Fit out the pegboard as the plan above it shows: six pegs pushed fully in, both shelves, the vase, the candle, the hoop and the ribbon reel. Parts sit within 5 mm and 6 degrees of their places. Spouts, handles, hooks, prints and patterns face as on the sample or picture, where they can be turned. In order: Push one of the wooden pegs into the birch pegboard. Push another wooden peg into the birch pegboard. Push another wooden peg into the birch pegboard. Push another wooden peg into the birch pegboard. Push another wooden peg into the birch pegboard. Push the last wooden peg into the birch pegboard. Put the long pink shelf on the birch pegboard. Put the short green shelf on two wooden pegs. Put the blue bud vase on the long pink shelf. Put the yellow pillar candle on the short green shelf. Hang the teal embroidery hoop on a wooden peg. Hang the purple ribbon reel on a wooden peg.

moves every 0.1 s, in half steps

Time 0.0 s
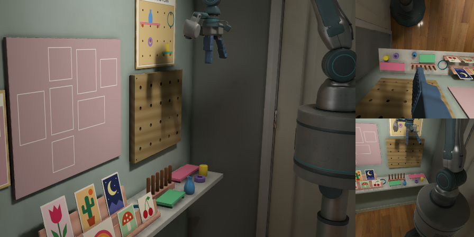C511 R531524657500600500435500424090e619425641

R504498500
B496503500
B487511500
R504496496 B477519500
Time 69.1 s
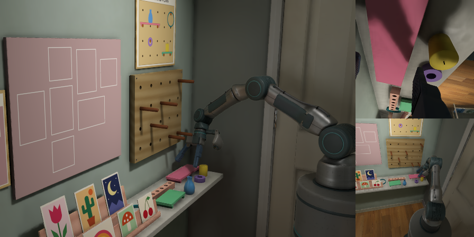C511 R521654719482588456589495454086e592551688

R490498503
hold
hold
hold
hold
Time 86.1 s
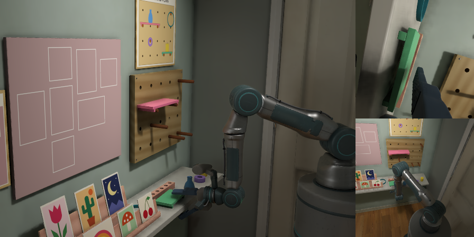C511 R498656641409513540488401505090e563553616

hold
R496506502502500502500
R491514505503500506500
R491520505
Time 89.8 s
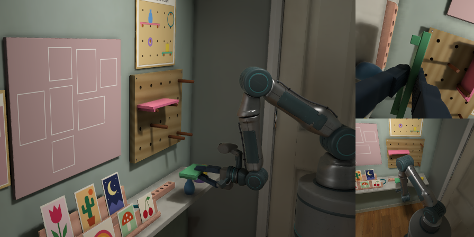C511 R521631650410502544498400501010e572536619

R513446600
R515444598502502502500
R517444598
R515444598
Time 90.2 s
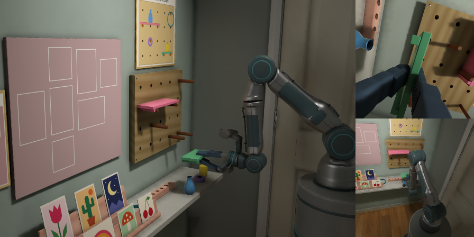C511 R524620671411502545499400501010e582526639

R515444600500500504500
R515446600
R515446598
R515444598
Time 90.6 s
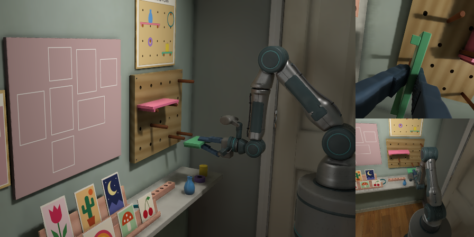C511 R526610691411500545500400501010e596517653

R513446596
R492458584502502502500
R467472567
R441488551502502500500
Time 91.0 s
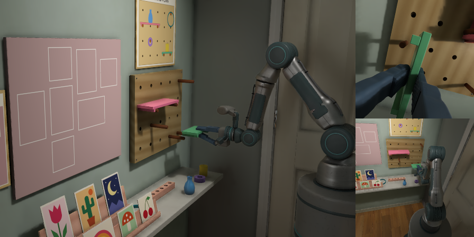C511 R522602707411499545501400500010e605513660

R430496541
R433498532
R448500523
R471498511
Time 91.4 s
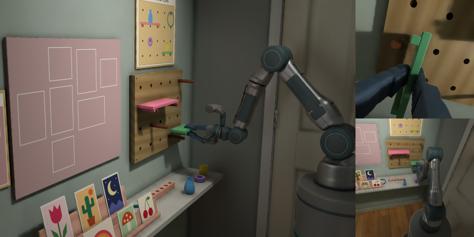C511 R510603714411500546500400500010e601517661

hold
hold
hold
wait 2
R500498498
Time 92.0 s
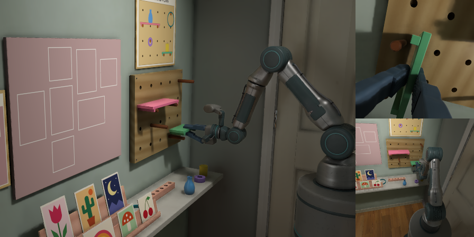C511 R509603714411500546500400500010e601517661

hold
hold
hold
R494502503500498500500
R485510507
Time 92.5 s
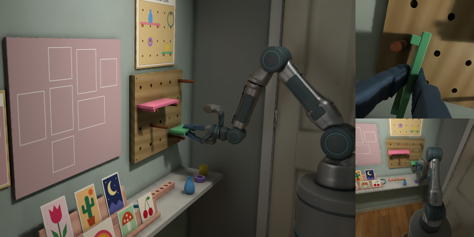C511 R508603714411500545500400500010e600518662

R485516507
R492518503
R498516500
R502514500
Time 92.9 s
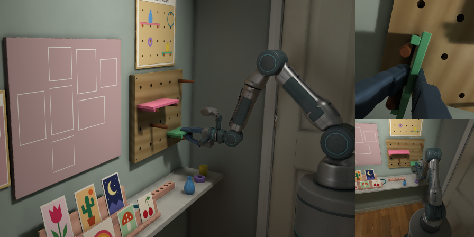C511 R506607715411500545500400500010e597521663

R502508500
hold
R502498498
hold
R502498498500500498517
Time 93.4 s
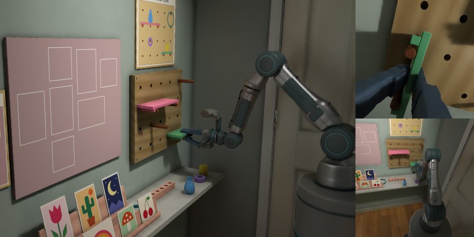C511 R506609715411500545500400500010e596522664

hold
hold
hold
hold
R502494498
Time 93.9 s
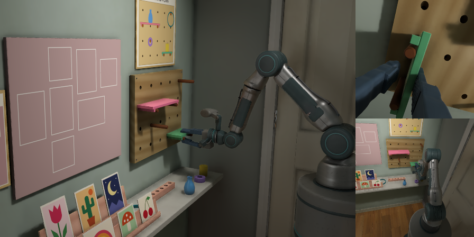C511 R506608715411500545500400500027e597522664

R508490497
R527488487
R551492475
R560502460507498493500
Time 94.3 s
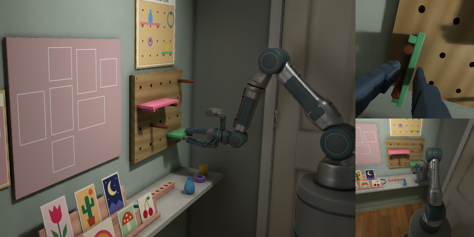C511 R513607712411501545499400500027e599519663

R557512449513498485500
R539522447518496476500
R519528452523494470500
R506532454525494468500
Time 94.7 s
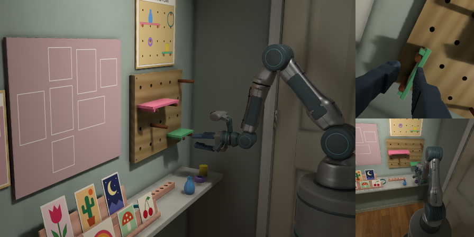C511 R519613702410511543481403485027e602515659

R504534454525492468500
R504532454525490468500
R506532456525490470500
R506532456525488470500
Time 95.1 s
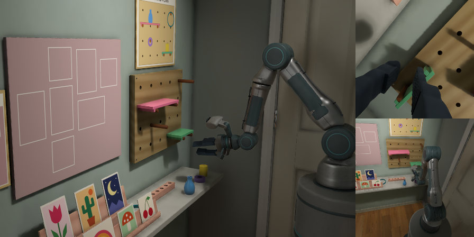C511 R520620693411523541463413467027e601514654

R506532454525486470500
R506530454525486472500
R506530454525486472500
R508530457525484472500
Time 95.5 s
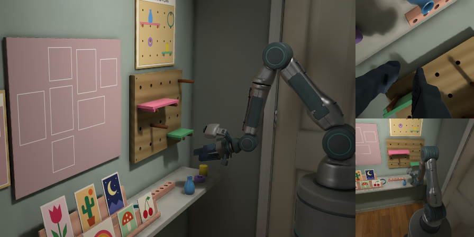C511 R521627684413534537451430448027e599513650

R508530457525482472535
R508530457525482472500
R506530456523480474500
R506530456523480474500
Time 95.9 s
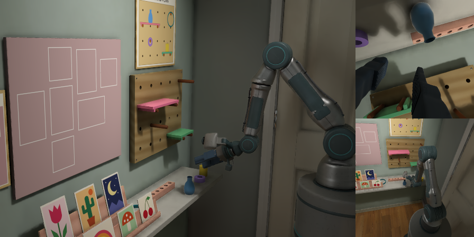C511 R522633675416544532447451430060e598513646

R508532459523478474500
R506530456524478476500
R508530457524476476500
R508530457522476476500
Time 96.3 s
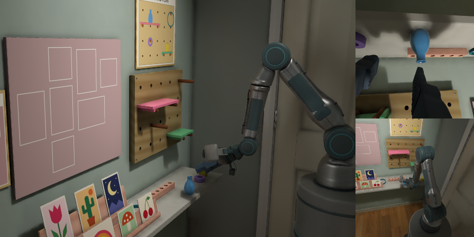C511 R523640666420553528453474416062e596513642

R508528459522476476500
R508528457522476478500
R508528459520474480500
R507524465516478481500
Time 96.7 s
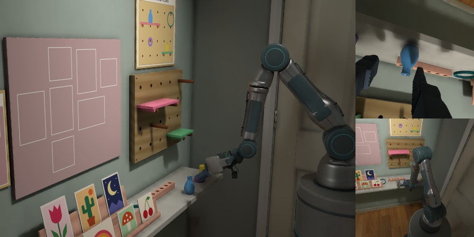C511 R524647657425561523466494406062e593514638

R504516474513484487500
R503508486507492493500
hold
hold
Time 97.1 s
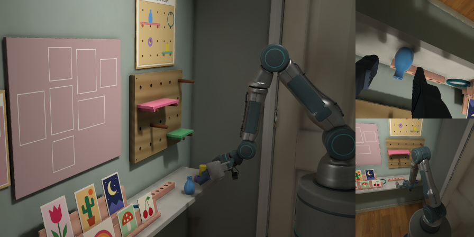C511 R524649655426564522471500404062e593515636

hold
hold
hold
R504496500
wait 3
R485512505
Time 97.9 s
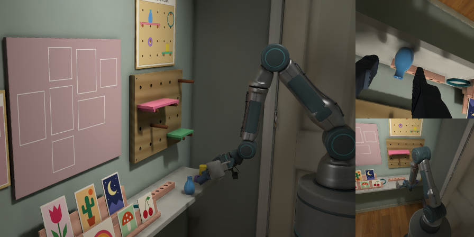C511 R524648655426564522471500404062e593514636

R471526509
R458536514
R456536514
R458536514
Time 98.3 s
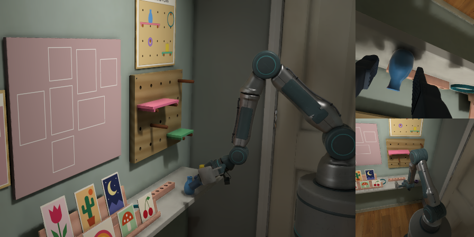C511 R515656658427564522471500404062e586521638

R462532514
R470526515
R479518514
R491508509
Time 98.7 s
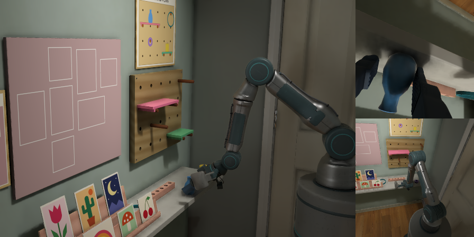C511 R509662661426564522471500404062e580528641

hold
hold
R502498500500498500477
hold
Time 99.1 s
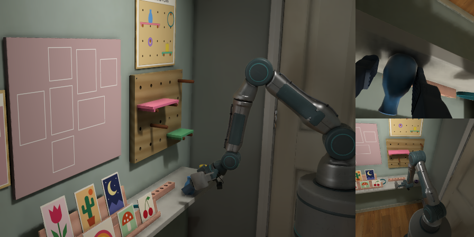C511 R509662661426564522472500404062e580529641

hold
hold
hold
hold
R502492500
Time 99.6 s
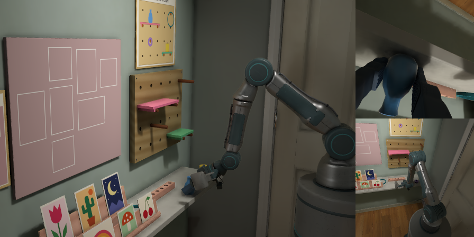C511 R509662661426564521472500404047e580529641

R504472498500500500490
R506448497
R505422494
R501406492496500500500
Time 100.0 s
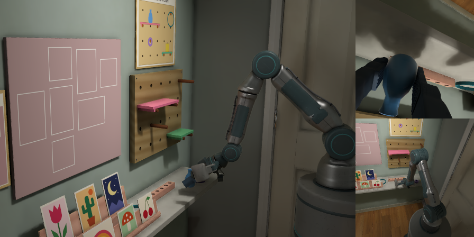C511 R510651660426564521472500404047e586521639

R495392491494498499500
R493386491494498499500
R493382491496498502500
R491382489496498502500
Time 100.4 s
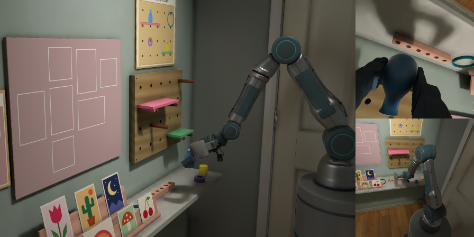C511 R508628658426565518473496404047e603507635

R491382489
R491382491500496500500
R493382491
R491382491
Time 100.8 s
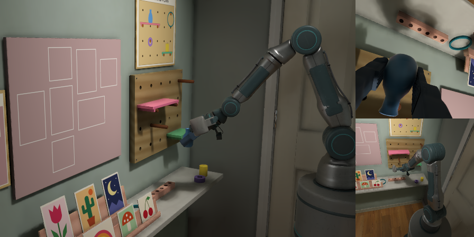C511 R506605656426565516475495403047e619498631

R491384489
R491384489
R491386491502500502500
R487390493504500502500
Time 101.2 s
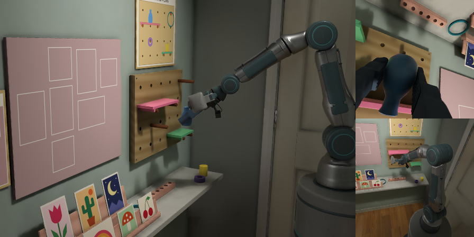C511 R503581654425565517475496403047e632493627

R472396499504502500500
R457402506504504500500
R442416515504504500500
R432428520504502500500
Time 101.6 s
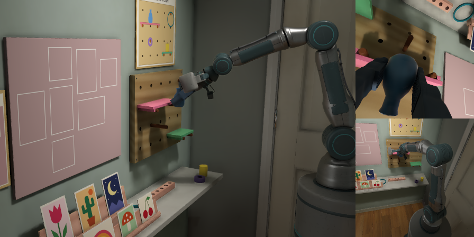C511 R493563656426565520473498404047e632493626

R427450525504502500500
R429470529
R441488529
R455496526
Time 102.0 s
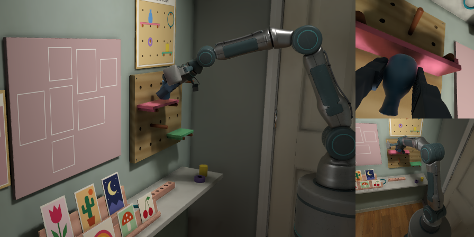C511 R479558662427565521472500404047e619497629

R476498516
hold
hold
hold
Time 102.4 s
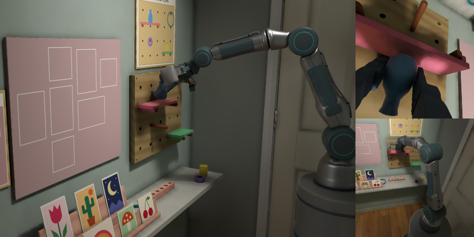C511 R477558663426564521472500404047e616499630

hold
hold
R493504505
R487512509
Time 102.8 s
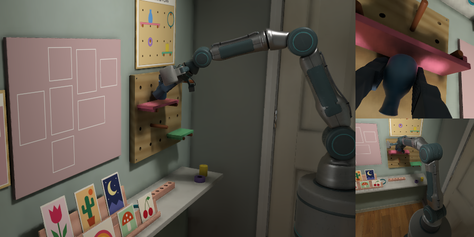C511 R475559664426564521472500404047e615499630

R489518507
R498514504
R504506500
hold
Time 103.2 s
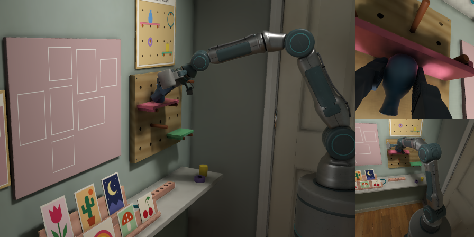C511 R474562664426564521472500404047e613500631

hold
hold
R502498500500500500515
hold
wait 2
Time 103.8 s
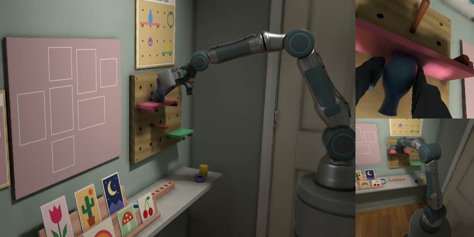C511 R474563664426564522472500404061e613500631

hold
hold
R504496496
R503494492
R511490487
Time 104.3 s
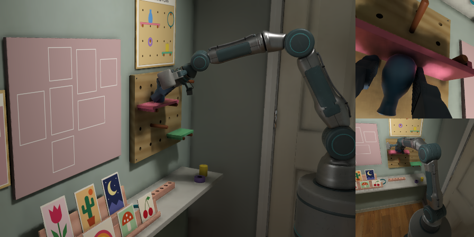C511 R474562664426564522472500404062e613500631

R530482485
R554474481
R577466477
R584484488500502502500
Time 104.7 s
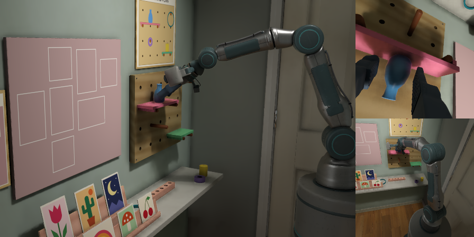C511 R483558660426564522472500404062e623496628

R575522515500502504500
R562556540499504506500
R555570552499504508500
R553570551501506508500
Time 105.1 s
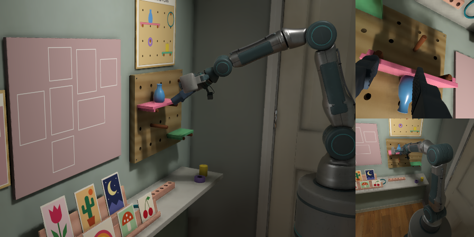C511 R496567665424561523470498405062e632493628

R555572552501506506500
R555574552499508506494
R557578558499508508500
R557582560501510508500
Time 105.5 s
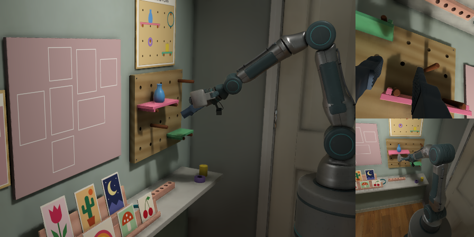C511 R507583676422556527465497406056e632493631

R557586558501510508500
R555588555501512506500
R553590553501512506500
R549592551501512506500
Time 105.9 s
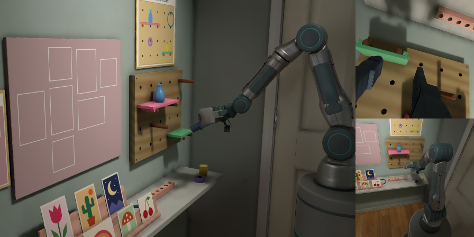C511 R518601687421552533459495409056e626496638

R548594547501510506500
R546596545504512504500
R548596547504512504500
R548596547506514505500
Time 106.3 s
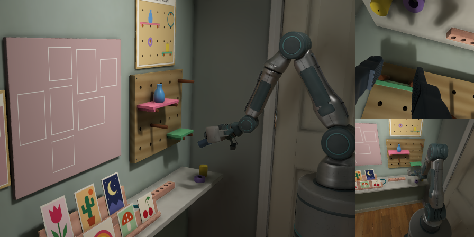C511 R528621697422548540452495412056e613504649

R548594547506514505500
R546596545508514505500
R546594547508514505500
R542586540508512505500
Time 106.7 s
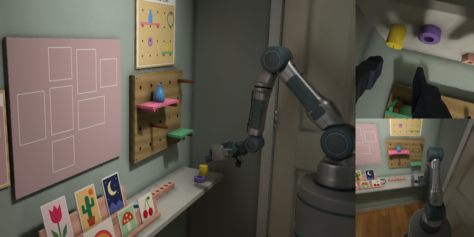C511 R537641707425544549444497417056e600520665

R535566533508510503500
R524542520506506503500
hold
R502502500502502500500
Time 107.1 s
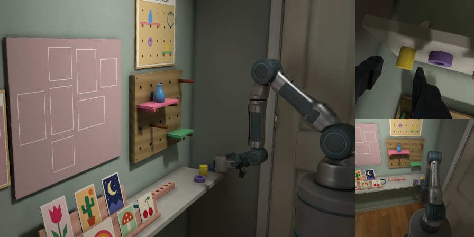C511 R542651712426540554441499419056e595531673

R500498498
hold
hold
R485506511
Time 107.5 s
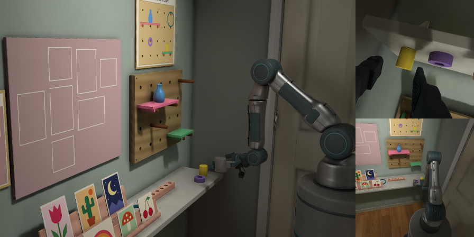C511 R542652712427540555440500420056e594531673

R468516521
R457522530
R457522532
R459522532
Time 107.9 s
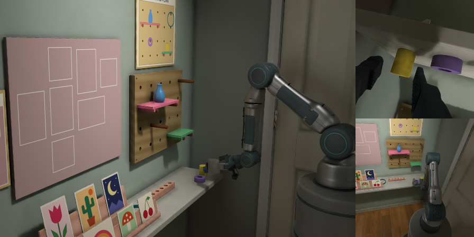C511 R534656717427540555440500420056e591536675

R463520531
R471514527
R482510524
R491504515
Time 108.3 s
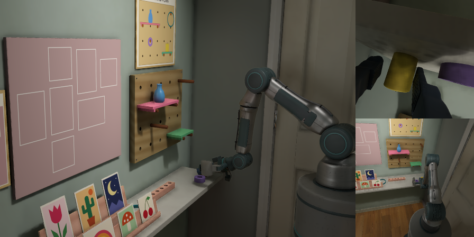C511 R528660723427540555440500420056e589540677

hold
hold
R502498498500500500477
hold
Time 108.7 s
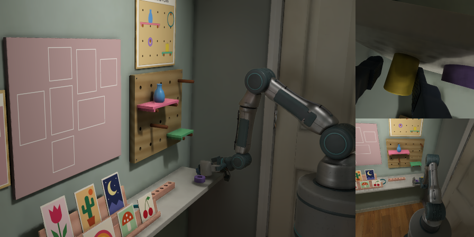C511 R527660724427540555440500420056e589541677

hold
hold
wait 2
R502492498
R504474496500500500490
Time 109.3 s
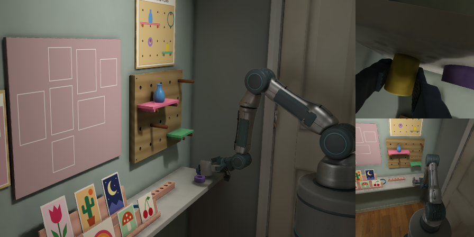C511 R527660724427540555440500420039e589541677

R505448494
R505420486500498500500
R504402478500498498500
R505392468500496496500
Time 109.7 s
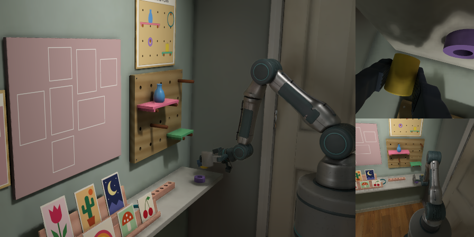C511 R528646722426541554441500419039e595528671

R503388464
R501384464500496498500
R493384463500496500500
R477388466500496502500
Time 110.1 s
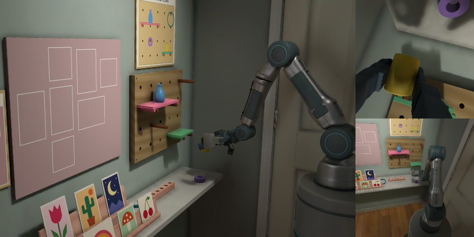C511 R528623715426542552443501418039e608510657

R461394470502494502500
R440402476502494502500
R425414483500494502500
R416438496500496504500
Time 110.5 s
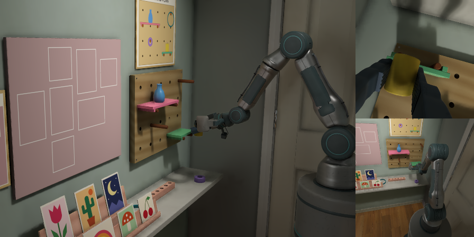C511 R516604710424541550446501416039e616502647

R417458510500496504500
R430482521
R446494523
R470498515
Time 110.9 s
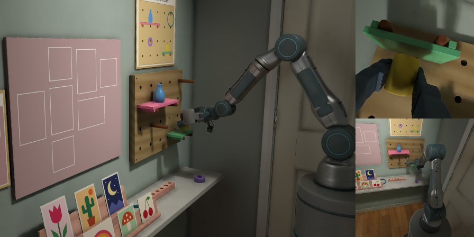C511 R501599713422540548447500415039e610506648

hold
hold
hold
R495508506
